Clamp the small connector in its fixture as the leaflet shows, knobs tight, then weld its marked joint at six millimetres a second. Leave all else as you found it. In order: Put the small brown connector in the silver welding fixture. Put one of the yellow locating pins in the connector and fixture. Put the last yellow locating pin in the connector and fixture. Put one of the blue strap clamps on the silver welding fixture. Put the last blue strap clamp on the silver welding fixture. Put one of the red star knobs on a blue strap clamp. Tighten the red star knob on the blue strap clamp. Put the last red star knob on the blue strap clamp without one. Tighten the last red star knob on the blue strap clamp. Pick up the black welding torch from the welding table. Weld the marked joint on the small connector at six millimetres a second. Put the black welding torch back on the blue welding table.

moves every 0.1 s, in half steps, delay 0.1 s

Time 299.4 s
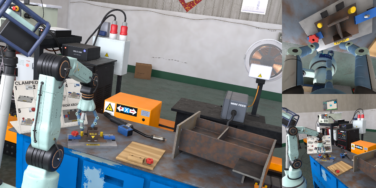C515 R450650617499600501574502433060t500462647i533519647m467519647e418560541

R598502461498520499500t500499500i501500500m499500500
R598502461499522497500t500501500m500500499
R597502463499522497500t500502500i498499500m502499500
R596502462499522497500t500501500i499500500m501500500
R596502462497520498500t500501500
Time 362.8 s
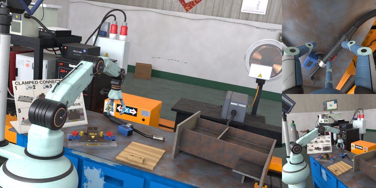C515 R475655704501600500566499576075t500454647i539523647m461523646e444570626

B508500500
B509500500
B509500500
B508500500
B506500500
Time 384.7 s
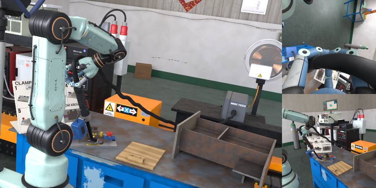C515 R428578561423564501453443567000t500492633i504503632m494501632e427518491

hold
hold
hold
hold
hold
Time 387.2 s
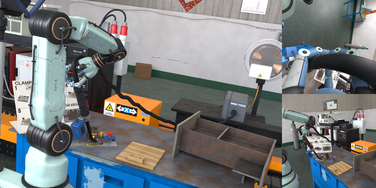C515 R428578561423564501453443567000t500492633i504503632m494501632e427518491

hold
hold
hold
hold
hold
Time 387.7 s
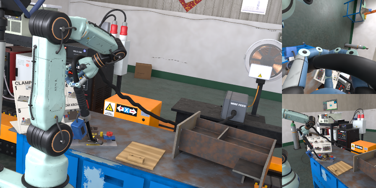C515 R428578561423564501453443567000t500492633i504503632m494501632e427518491

hold
hold
hold
hold
hold
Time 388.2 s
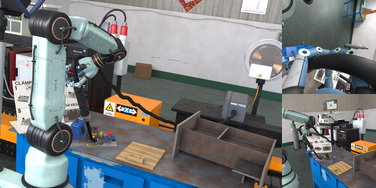C515 R428578561423564501453443567000t500492633i504503632m494501632e427518491

R479490503
R463488511
R456488515
R459490516
R469492515
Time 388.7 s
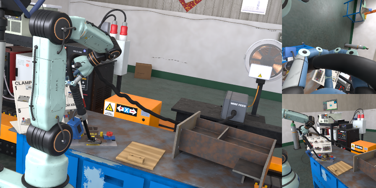C515 R421578566423564500453443567000t500492633i504503632m494501632e428518491

R480496514
R487500511
R491502509
R492502506
R494502505
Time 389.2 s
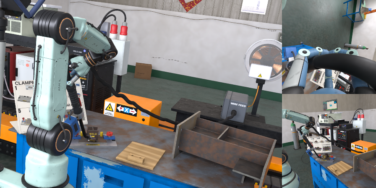C515 R418580570423563500453443567000t500492633i504503632m494501632e430518493

R495504503
R495506503
R497506504
R498504505
hold
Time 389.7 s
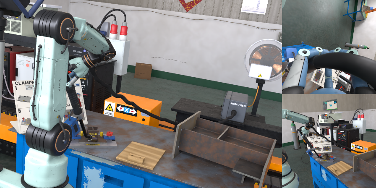C515 R417581571424565501453444568000t500492633i504503632m494501632e431518494

hold
hold
hold
hold
hold
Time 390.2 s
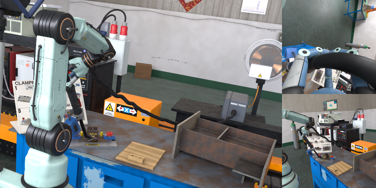C515 R417581571424565501453444569000t500492633i504503632m494501632e430518494

hold
R502500504t500516488i483490483
R503502501t500512491i488493488m515494487
R506514504509494491500t500499497i502500496m501502496
R510528506505492491500t500497499i506503500m496504500
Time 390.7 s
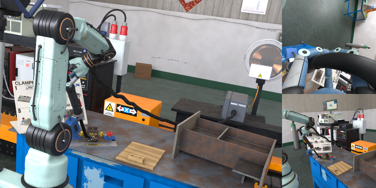C515 R418583570424565499453445569000t500489633i506503631m494502631e431518494

R515538513505490491500t500489500i513507501m490508500
R520540517506488490500t500492499i513507502m490507502
R523540520506486490500t500494498i511506501
R526538521506484490500t500497498i508505501m495503501
R524532517502484495500i503502500
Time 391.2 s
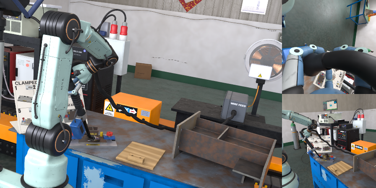C515 R423591573427567492445448565029t500476633i521512633m483510633e435518503

R523526511496486500500t500496499i502501500m495503500
R523520511491490509500
R521514512486492513500t500494499i503502500m494504500
R521512512484492517500
R521514512484492517500t500493499i505503500m494504500
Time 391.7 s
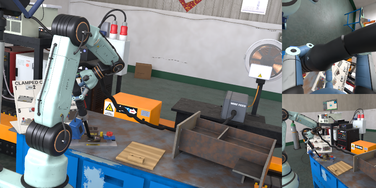C515 R428594574421559482446447565041t500469632i523514633m477513633e441521516

R519516511485492519500t500495500
R516516510485490519500t500496502i506503503m494503503
R516516510485488519500t500498504
R515516508486488516500t500500504i504502504m496502504
R512516507490490512500t500501503
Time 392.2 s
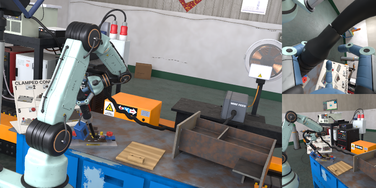C515 R432597575414541469450446568057t500460636i530517636m470517636e449527530

R508510507495492507500t500504501
R504506505
Rt500506497
R502504504497498499500t500506498
hold
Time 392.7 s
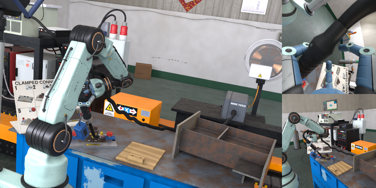C515 R433598575413537467451445567057t500462637i531518637m469518637e451529533

Rt500505499
Rt500505499
Rt500505499
Rt500505499
Rt500503500i496498496m504498496
R498506501503500496500t500501500
R495508498508502494500i491495496m509495496
R494508496509504491500t500504498i498499500m501499500
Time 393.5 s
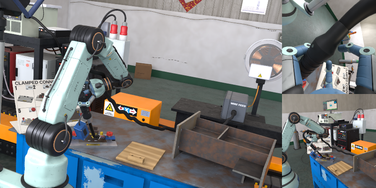C515 R432599575413539468451444567052t500462638i528516634m472516634e450527531

R496506497507504492500t500511496i493496499m507496499
R497504499505502496500t500518493i488493495m512493495
Rt500521491i483490490m517490490
R501502502t500515493i487493492m513492492
Rt500517491i487492492m514492492
